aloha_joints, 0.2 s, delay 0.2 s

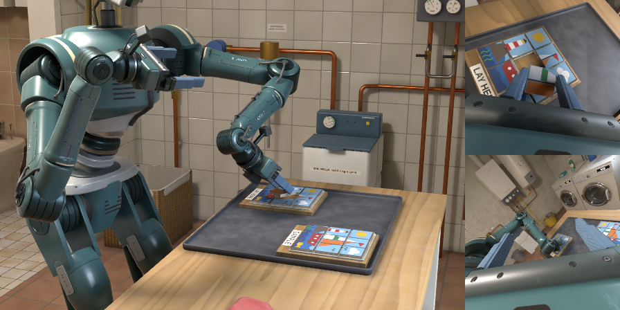R joints 31 33 11 131 -78 77 11, 376 -144 1218, 32 94 -10, 85 -33 -40, 110. L joints 82 29 -115 114 51 -111 -25, 405 230 866, 31 67 -67, 90 -43 -1, 49. Torso joints 403. Base. Camera 1295 -1336 1426, -54 80 -26, 83 56 0
[1.427, 0.507, -2.011, 1.993, 0.894, -1.939, -0.431, 0.45, 0.540, 0.568, 0.195, 2.286, -1.364, 1.346, 0.186, 1.00, 0.403, 0.000, 0.000, 0.000]

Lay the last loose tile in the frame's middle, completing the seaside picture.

[1.538, 0.474, -2.106, 1.745, 1.319, -1.867, -0.146, 0.43, 0.543, 0.569, 0.194, 2.285, -1.364, 1.346, 0.188, 1.00, 0.402, 0.000, 0.000, 0.000]
